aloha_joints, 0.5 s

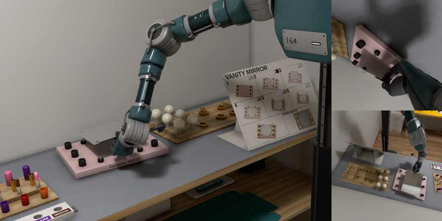R joints 57 58 -112 78 35 -85 -30, 363 -567 106, -13 -99 10, -1 -10 -99, 0, tips 15 40 124, 23 51 126, 7 53 124, -10 43 56, -22 42 51. Torso joints 857. Base. Camera 1014 718 677, -53 -79 -32, -82 57 -7
[0.999, 1.010, -1.949, 1.363, 0.606, -1.492, -0.523, 0.00, 0.015, 0.040, 0.124, 0.023, 0.051, 0.126, 0.007, 0.053, 0.124, -0.010, 0.043, 0.056, -0.022, 0.042, 0.051, 0.857, 0.000, 0.000, 0.000]

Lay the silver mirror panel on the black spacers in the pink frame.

[0.966, 0.990, -1.929, 1.322, 0.628, -1.421, -0.524, 0.00, 0.022, 0.079, 0.100, 0.018, 0.031, 0.115, 0.004, 0.036, 0.114, -0.010, 0.044, 0.055, -0.021, 0.042, 0.051, 0.857, 0.000, 0.000, 0.000]
